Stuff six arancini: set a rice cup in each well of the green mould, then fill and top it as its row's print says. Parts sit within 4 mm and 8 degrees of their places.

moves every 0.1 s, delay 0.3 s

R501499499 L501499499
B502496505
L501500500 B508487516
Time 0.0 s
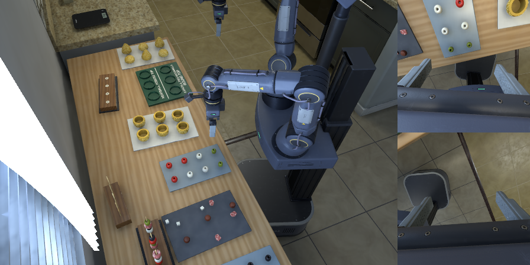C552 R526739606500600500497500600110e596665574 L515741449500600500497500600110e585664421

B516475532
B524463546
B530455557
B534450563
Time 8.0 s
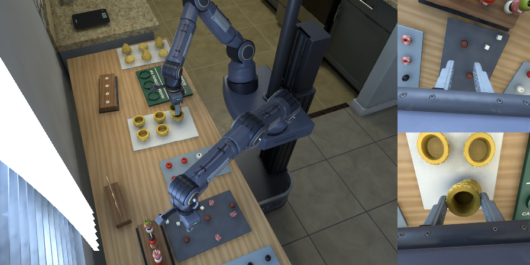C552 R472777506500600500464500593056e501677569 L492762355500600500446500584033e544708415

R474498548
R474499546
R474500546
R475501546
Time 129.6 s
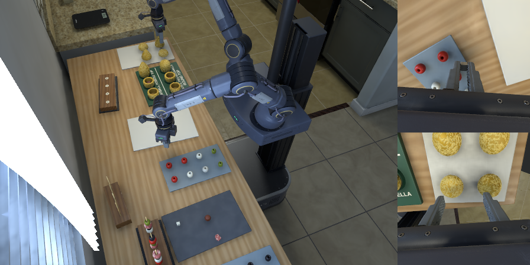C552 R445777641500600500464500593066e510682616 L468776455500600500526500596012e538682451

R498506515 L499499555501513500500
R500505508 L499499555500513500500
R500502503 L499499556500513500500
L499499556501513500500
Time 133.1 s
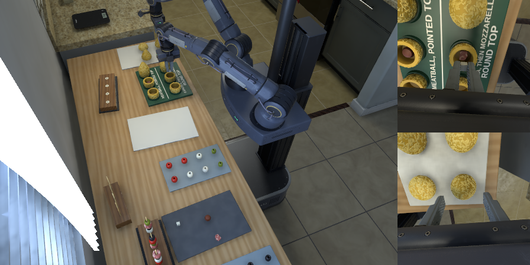C552 R443782653500600500464500593066e506688621 L464780573500600500594500535012e519711518

R501525500 L501513500
R501525499 L501511499
R501519499 L502507498
R502513499 L502505499
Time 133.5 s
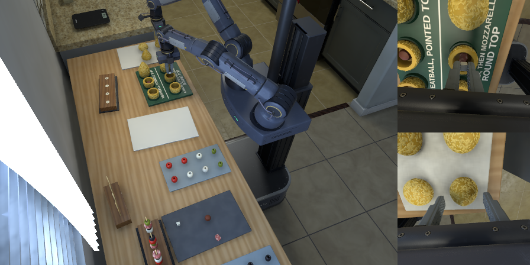C552 R442790653500600500464500593066e504692623 L463784573500600500594500535012e519713519

R502506500 L501503499
hold
hold
R501499499500500500487 L502499499500500500521
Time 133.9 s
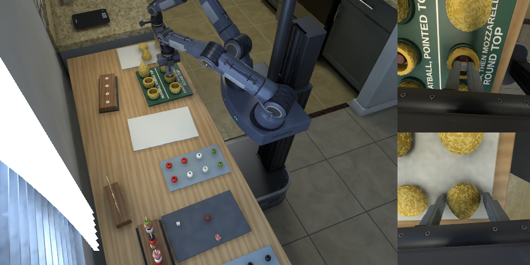C552 R443796653500600500464500593066e502695624 L463787573500600500594500535012e518714519

hold
hold
hold
hold
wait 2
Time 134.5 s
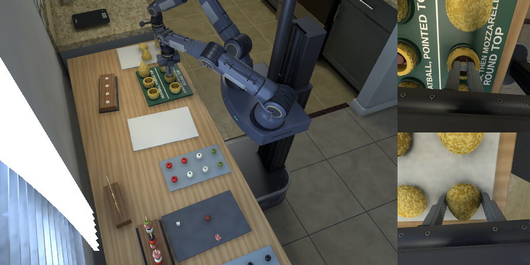C552 R443797653500600500464500593056e502695624 L463787573500600500594500535023e518714518

hold
R501495499 L502492498
R501491499 L502486494500499501500
R501484497 L506483480500494501500
R501479494 L510485463499489500500e502468466
R500477483 L513487450500486500500
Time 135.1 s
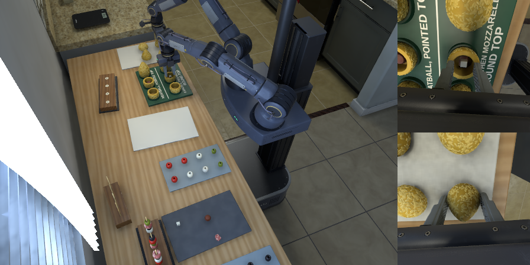C552 R442796653500600500464500593055e503694624 L463785573500600500593500536033e519711517

R499479473 L515491445500485500500
R499481467 L516493444500485499500
R499482465 L515495445500486499500
R498483463 L515495444500486500500
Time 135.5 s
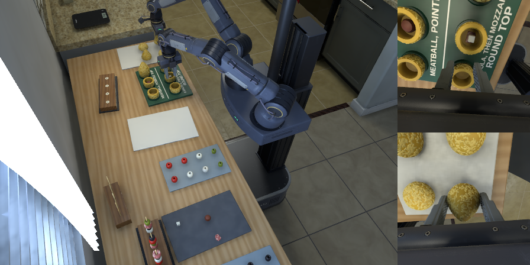C552 R442788648500600500464500593055e505689620 L467780557499600500587501550033e521696501

R498484462 L515496443500486500500
R499485463 L515497444500486500500
R499486463 L515497444499486500500
R499486463 L515497445499486499500
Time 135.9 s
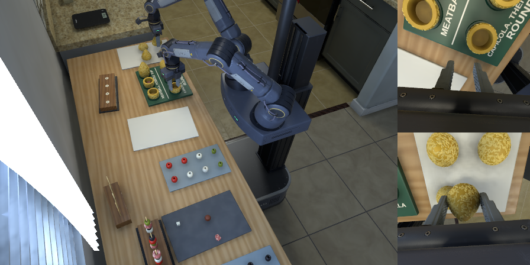C552 R441781633500600500464500593055e507683614 L473778533499600500574500567033e528684484

R499486462 L515498444500486499500
R499487461 L514499444500486500500
R498489462 L514499444500486500500
R498489461 L515499444500486500500
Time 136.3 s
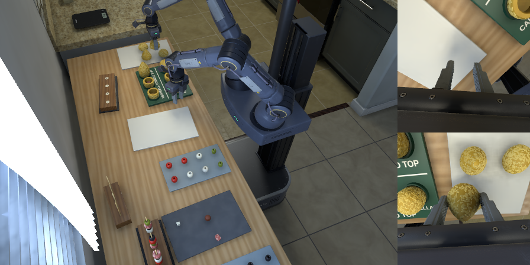C552 R440775617500600500464500593055e509679609 L479777510500600500559500581033e536678471

R498490461 L515500444500486500500
R499491461 L515500444499486500500
R499492461 L514500444499486500500
R499493460 L514500444500486500500
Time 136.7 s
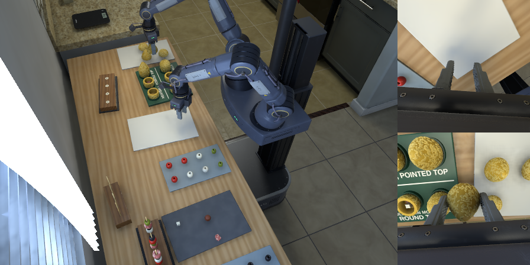C552 R439771601500600500464500593055e509677604 L484777486500600500541500591033e546674460

R498495459 L515501443500486500500
R498497460 L515501443500486500500
R498500461e489505491 L515502444500486500500
R499505463 L514502445500486500500
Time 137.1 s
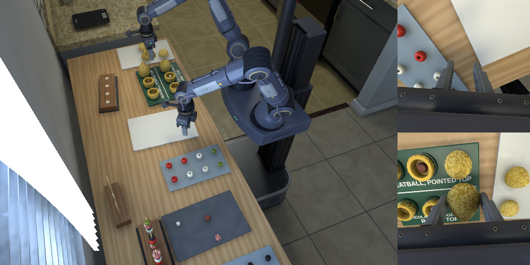C552 R438768585500600500464500593055e506676600 L490777463500600500521500598033e554672452

R499510467 L514502445499486500500
R499514475 L514503444499486500500
R500517484 L514504446500486500500
R501514493 L515504446500486500500
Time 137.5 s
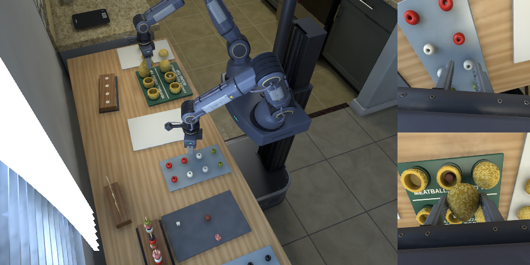C552 R436770569500600500464500593055e501678595 L496778439500600500500500600033e559673445

R501510497 L515505444499486500500
L514505445499486500500
L514507446500486500500
L514508445500486500500
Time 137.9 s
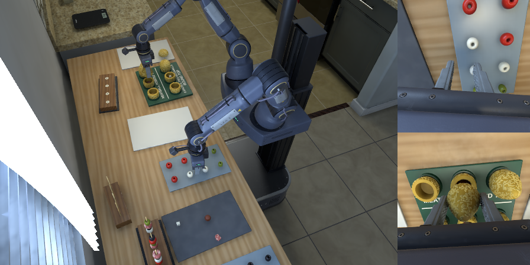C552 R436776562500600500464500593055e498680593 L501780415500600500480500598033e560676439

L515510445500485500500
L513513451499486500500
L511515458499487500500
L507514472500492500500
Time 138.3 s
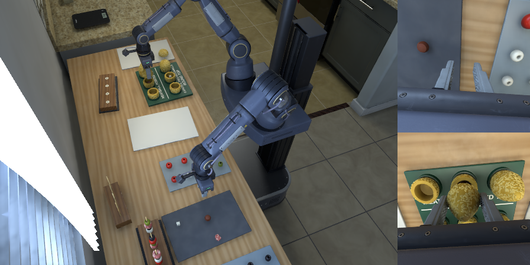C552 R436777562500600500464500593055e498681593 L507784392500600500460500592033e558683431

L505513484
L502508494
hold
hold
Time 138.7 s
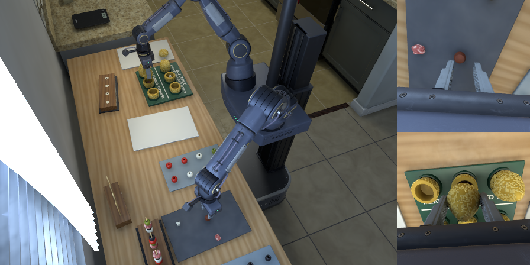C552 R436777562500600500464500593055e498681593 L511790376501600501446500584033e556690424

hold
hold
L501499501
R500500501 L501499502
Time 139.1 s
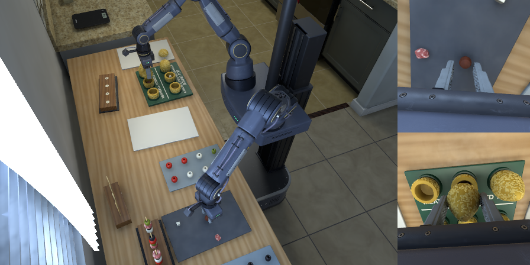C552 R436777562500600500464500593055e498681593 L511791375500600500446500584033e556691424

L500499503
L500499502
hold
R501499501
hold
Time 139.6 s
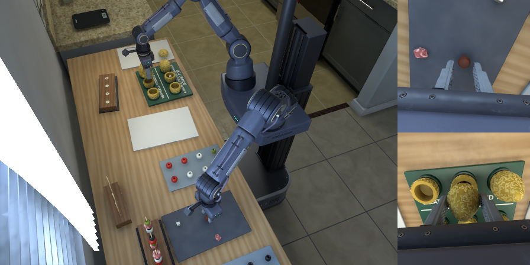C552 R436777562500600500464500593055e498681593 L511791376500600500447500584033e556690424

R501503501 L501501501
R501509501 L501503501
R501515501 L501506502
R500519501 L501509501
R501518501 L501509501
R501513501 L500506500499500501500
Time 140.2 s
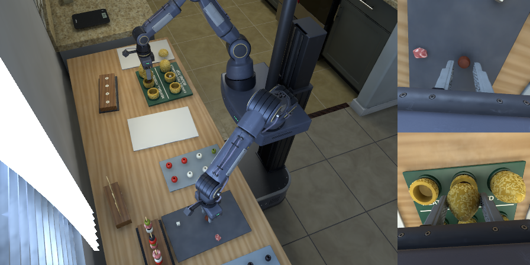C552 R436780563500600500464500593055e496682593 L511792376500600500446500584033e555691424

R501507501 L501503501
hold
hold
hold
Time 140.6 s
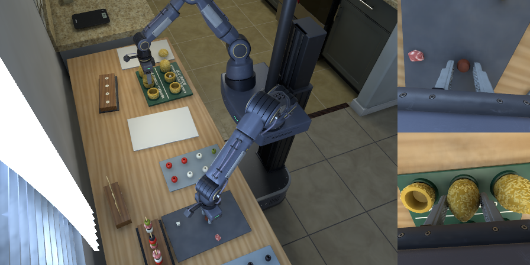C552 R436787563500600500464500593055e494684593 L511796376500600500447500585033e555692423

R501499501500500500511 L500499500500500500488
L500500500
hold
hold
hold
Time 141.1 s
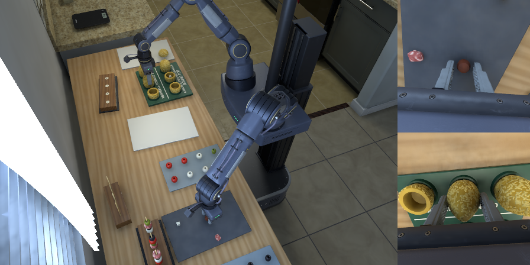C552 R436787563500600500464500593055e494684593 L511796376500600500446500584033e555692423

hold
hold
hold
R501500500
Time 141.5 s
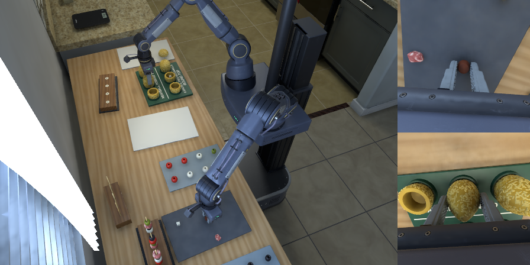C552 R436787563500600500464500593058e494684593 L511796376500600500446500584022e555692423

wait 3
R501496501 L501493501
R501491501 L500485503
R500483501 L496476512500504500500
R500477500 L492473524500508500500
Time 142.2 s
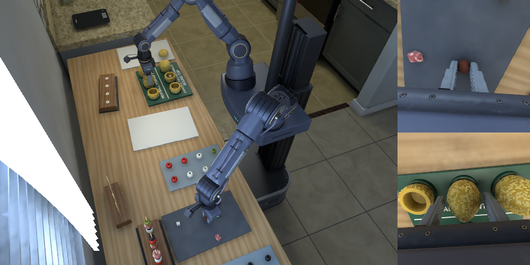C552 R436787563500600500464500593066e494684593 L511796376500600500446500584021e555692424

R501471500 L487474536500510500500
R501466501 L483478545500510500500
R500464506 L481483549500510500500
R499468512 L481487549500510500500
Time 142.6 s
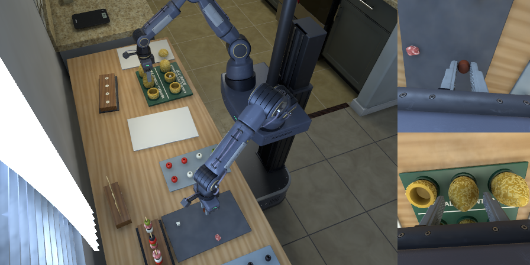C552 R436778563500600500464500593066e497681593 L507786385500600500454500589021e557685429

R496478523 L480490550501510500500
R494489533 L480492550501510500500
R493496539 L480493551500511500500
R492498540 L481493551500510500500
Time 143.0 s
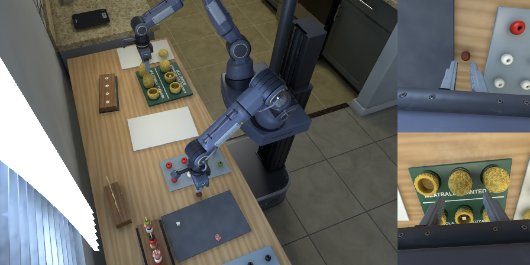C552 R435765568500600500464500593066e503677595 L499780406500600500468500595021e557678437

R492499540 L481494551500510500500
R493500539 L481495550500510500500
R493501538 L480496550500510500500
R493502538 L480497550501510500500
